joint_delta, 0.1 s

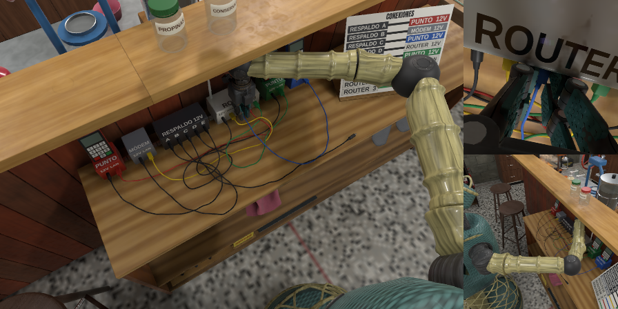R joints 95 41 82 89 -85 -86 53, 833 -216 51, -2 0 -100, -11 -99 0, 14. Torso joints 522. Base. Camera 293 190 958, 40 -26 -88, -59 -81 -3

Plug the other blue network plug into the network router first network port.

R500499500498496504499487 B500500500
